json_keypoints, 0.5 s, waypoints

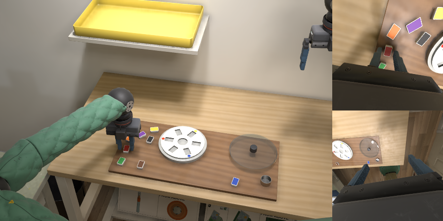R 740 -114 386, 0 0 -100, 0 -100 0, 110. L 720 490 36, 0 0 -100, -6 -100 0, 33. Camera -256 251 1096, 74 7 -67, 7 -100 -2
{"right": {"points": [739.8, -114.2, 506.2, 739.6, -49.4, 386.0, 739.6, -179.4, 386.3]}, "left": {"points": [720.1, 489.6, 155.8, 718.5, 463.4, 35.8, 721.5, 516.1, 35.8]}}

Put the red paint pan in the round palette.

{"right": {"points": [739.3, -114.6, 506.1, 739.2, -49.7, 386.1, 739.2, -179.7, 386.2]}, "left": {"points": [720.3, 489.3, 151.0, 719.4, 471.1, 31.0, 721.5, 507.8, 31.0]}}
